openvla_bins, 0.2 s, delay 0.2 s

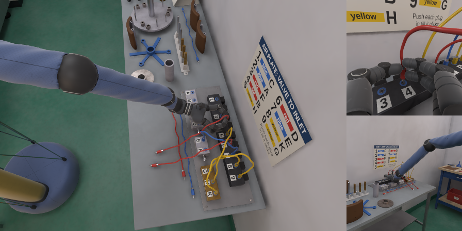R 256 29 1059, 95 31 -2, -30 88 -38, 1, tips 0 -15 160, 15 5 160, -15 12 161. Base. Camera 1041, -1 -47 -88

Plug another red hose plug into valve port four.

127 127 128 122 134 125 0 128 128 128 128 128 128 128 128 128 128 128 128
